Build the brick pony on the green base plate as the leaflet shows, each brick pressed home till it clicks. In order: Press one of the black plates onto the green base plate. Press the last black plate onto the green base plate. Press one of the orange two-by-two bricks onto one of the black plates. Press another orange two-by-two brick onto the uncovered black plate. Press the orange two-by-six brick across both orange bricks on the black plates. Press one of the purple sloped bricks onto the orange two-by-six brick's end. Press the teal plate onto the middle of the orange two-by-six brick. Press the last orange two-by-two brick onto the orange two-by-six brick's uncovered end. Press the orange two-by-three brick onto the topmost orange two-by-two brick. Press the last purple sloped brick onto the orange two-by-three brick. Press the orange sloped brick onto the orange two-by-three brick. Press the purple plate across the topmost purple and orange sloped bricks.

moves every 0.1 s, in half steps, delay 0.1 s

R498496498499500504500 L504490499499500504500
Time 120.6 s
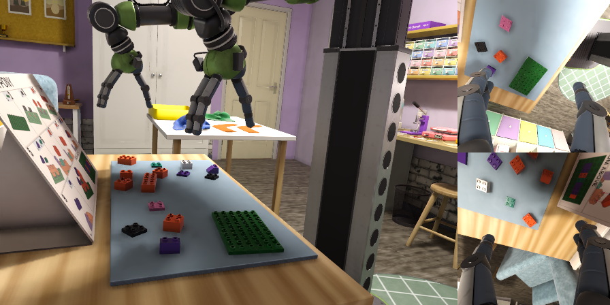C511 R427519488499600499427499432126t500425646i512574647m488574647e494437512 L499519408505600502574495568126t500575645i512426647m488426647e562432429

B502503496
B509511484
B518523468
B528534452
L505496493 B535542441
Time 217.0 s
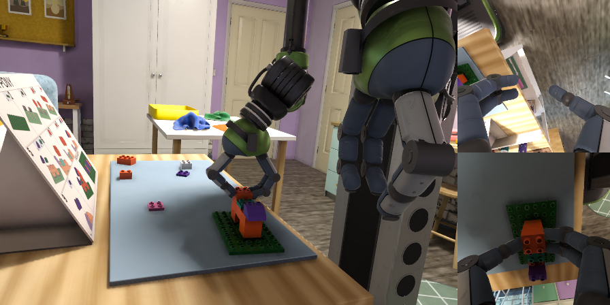C511 R511553398501600500598499522026t500478627i512521629m488521629e549499488 L531521311500600499490499401043t500531629i512470631m488470630e586500394

R503506504t500500501i500499500m500499500
Rt500499500i500501500m500501500
R503506504t500497500i500502500m500502500
R503504504t500497499i500503500m500503500
hold
Rt500499500
Rt500499501i500502501m500502501
Ri500502501m500502501
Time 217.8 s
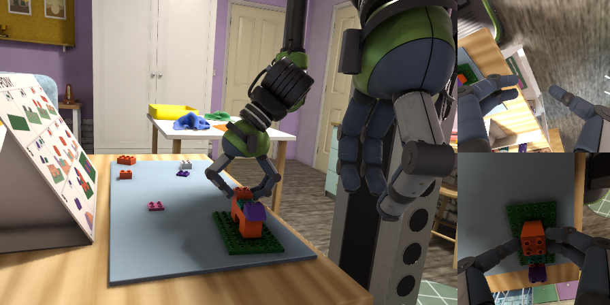C511 R511554398502600500598498522034t500474627i512525629m488525629e549499488 L531521311500600499490499401043t500531629i512470631m488470630e586500394

Rt500499502i500502501
R502500502t500496501i500504500m500504500
R502496502i500504500
R502488502m500503500
R502476502
R501462504500502500500
R492452515500508500500
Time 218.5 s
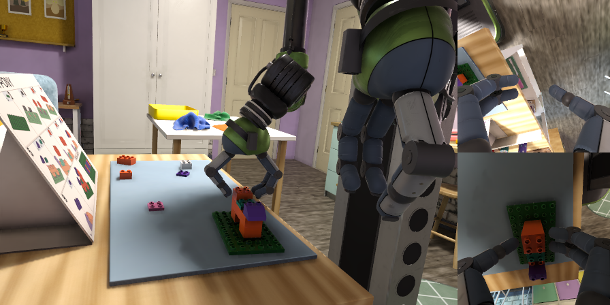C511 R511552398502600500598498522043t500470629i512529630m488529630e549499488 L531521311500600499490499401043t500531629i512470631m488470630e586500394

R481450530500514500500
R462458549500526500500
R444470568500538500500
R427486585500550500500
R415500599502558500500
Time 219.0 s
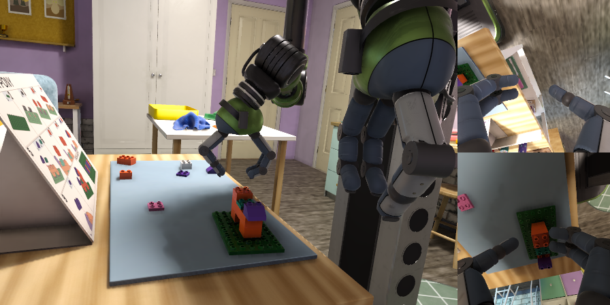C511 R506543403502600499599498511043t500470629i512530630m488529630e549499490 L531521311500600499490499401043t500531629i512470631m488470630e586500394

R408510607502562500500
R407514611500564502500
R407516613500566502500
R407518613500566502500
R405518611502566502500
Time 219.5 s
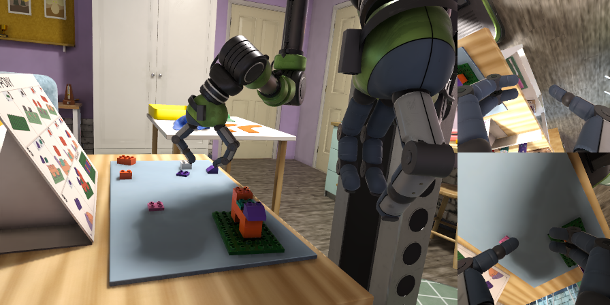C511 R489544423502600499596498471043t500469629i512530630m488529630e549499496 L531521311500600499490499401043t500531629i512470631m488470630e586500394

R405518611502566502500
R405518611502564502500
R405518611502564502500
R405518611502564502500
R405518611502566502500
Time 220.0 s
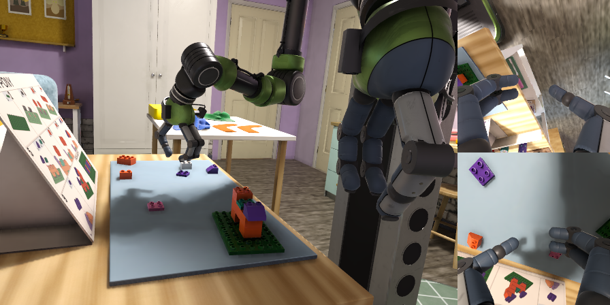C511 R470547444501600499575498434043t500469629i512530630m488529630e547499497 L531521311500600499490499401043t500531629i512470631m488470630e586500394

R405518611502566502500
R405518613502566502500
R405518611502564502500
R405518613502564502500
R405518611502564500500
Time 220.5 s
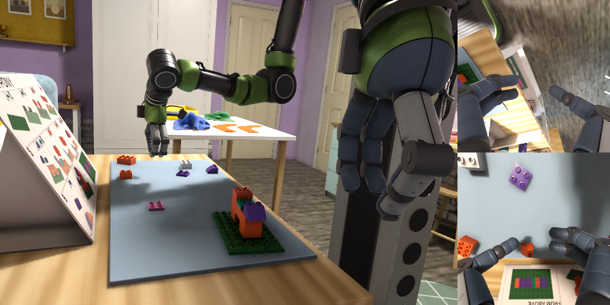C511 R452551464501600499540499409043t500469629i512530630m488529630e538498494 L531521311500600499490499401043t500531629i512470631m488470630e586500394

R405516611502566500500
R407516611502564500500
R411516608502562502500
R421514596502556502500
R435512582502548502500
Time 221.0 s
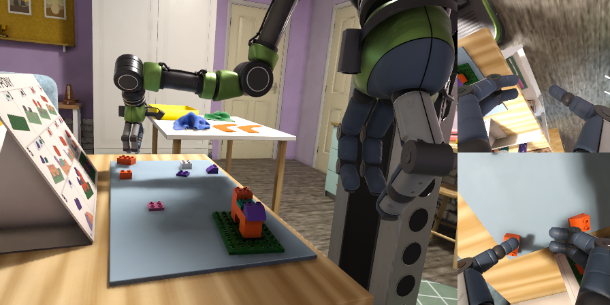C511 R433554485501600499499499400043t500469629i512530630m488529630e520494493 L531521311500600499490499401043t500531629i512470631m488470630e586500394

R453508560500534502500
R470506541500522502500
R486502523500512500500
hold
hold
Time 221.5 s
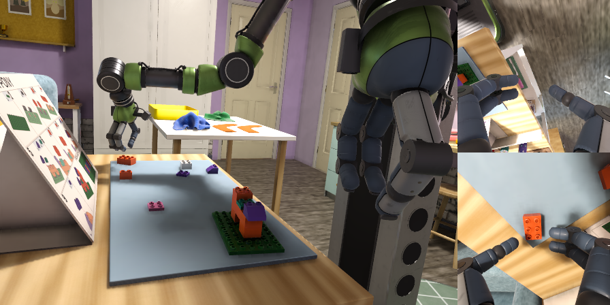C511 R423556496500600499476500403043t500469629i512530630m488529630e509489495 L531521311500600499490499401043t500531629i512470631m488470630e586500394

hold
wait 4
R502500500
hold
hold
hold
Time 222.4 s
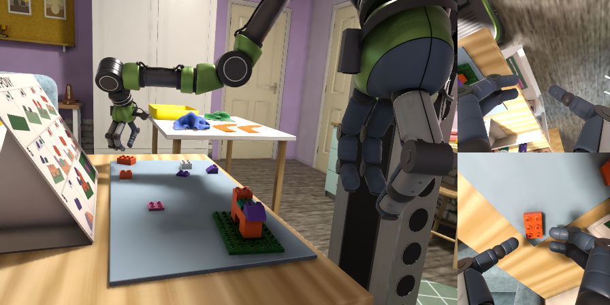C511 R423556497501600500475500403043t500469629i512530630m488529630e508488495 L531521311500600499490499401043t500531629i512470631m488470630e586500394

hold
R504514501
R504528501500500502500
R504542501
R502548502t500504500i500496500m500496500
R502542502i500495500
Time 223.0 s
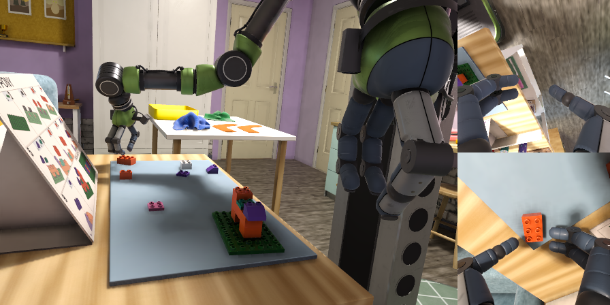C511 R423560496500600500475500403043t500470629i512530630m488529630e508488495 L531521311500600499490499401043t500531629i512470631m488470630e586500394

R502534502500500502500t500504500m500495500
R502522502t500504500i500496500m500496500
R500512500t500504501i500496501m500496501
Rt500504501i500496501m500496501
Rt500505500i500495500m500495500
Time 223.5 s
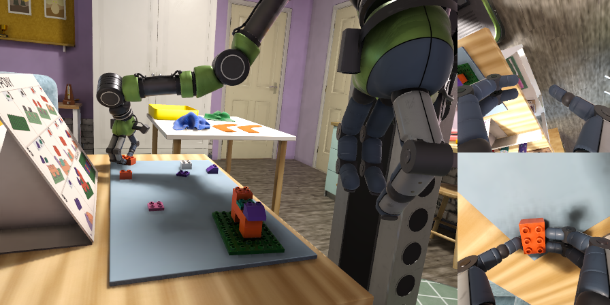C511 R423566497501600500475500403030t500476629i512523631m488523631e506487495 L531521311500600499490499401043t500531629i512470631m488470630e586500394

Rt500501500i500499500m500499500
Rt500506497i500496498m500496498
Rt500511493i500492496m500492496
Rt500515491i500489495m500489495
hold
R496490501i500489495m500488495
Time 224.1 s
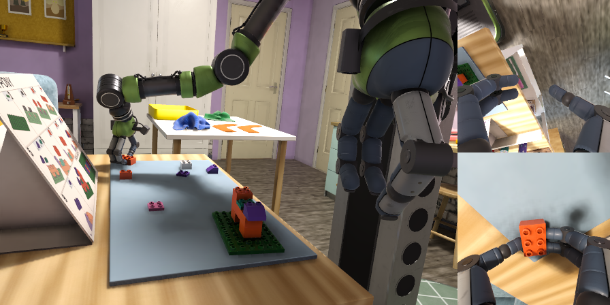C511 R423567497501600500475500403026t500479628i512522630m488522630e506487495 L531521311500600499490499401043t500531629i512470631m488470630e586500394

R494488501t500512494i500488495
R492486501
hold
hold
hold
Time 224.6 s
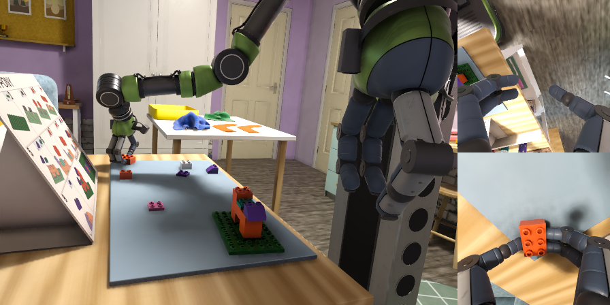C511 R423566497501600500475500403026t500479628i512522630m488522630e505487495 L531521311500600499490499401043t500531629i512470631m488470630e586500394

R500488498
R505484495498496502500
R517482483498490502500
R529476469500482502500
R546474448500470502500
R561470431500458502500
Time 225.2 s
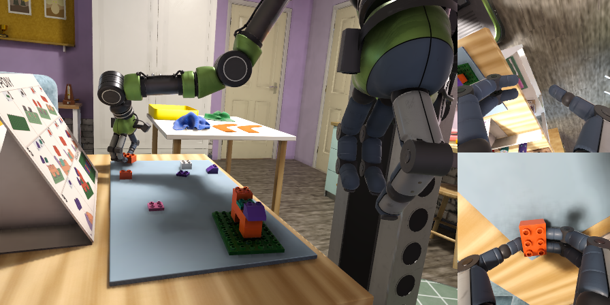C511 R424564495500600500479500402026t500479628i512522630m488522630e509489494 L531521311500600499490499401043t500531629i512470631m488470630e586500394

R581474416500448500500
R591476404500442500500
R597478399500438500500
R598478396500436500500
R598478396500436500500
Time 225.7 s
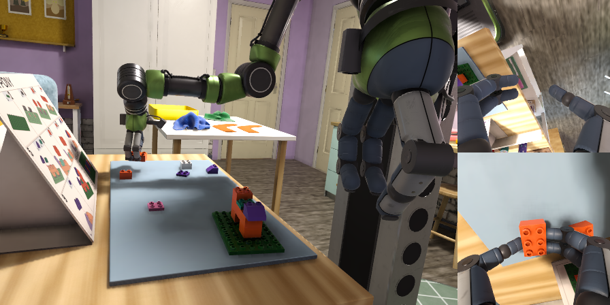C511 R438559479500600500511500401026t500479628i512522630m488522630e526495493 L531521311500600499490499401043t500531629i512470631m488470630e586500394

R598480394500436500500
R598480394500436498500
R598480394498436498500
R598480396498436498500
R598480396498436500500t500512495
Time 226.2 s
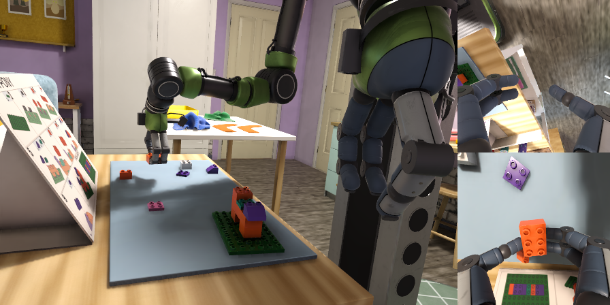C511 R456554458500600501551501414026t500479628i512522630m488522630e541499494 L531521311500600499490499401043t500531629i512470631m488470630e586500394

R598480396500436500500
R598480394500436500500
R600480394500436498500
R600480394498436498500
R600480394498436498500
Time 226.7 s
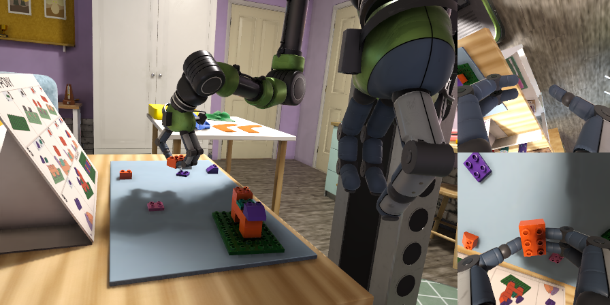C511 R474550438499600501582501442026t500478628i512521630m488521630e548499497 L531521311500600499490499401043t500531629i512470631m488470630e586500394

R598480396498436498500
R598480394500436498500
R598480394500438500500
R598482394500438500500
R597484399498438500500
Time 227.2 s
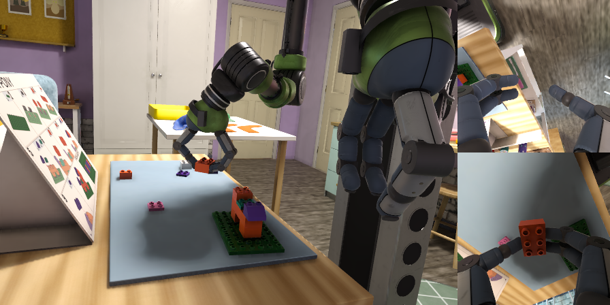C511 R492546418500600501598501481026t500478628i512521630m488521630e549499495 L531521311500600499490499401043t500531629i512470631m488470630e586500394

R588486408498444498500
R576488422498452498500
R557492442500464498500
R540496461500474498500
R525498478
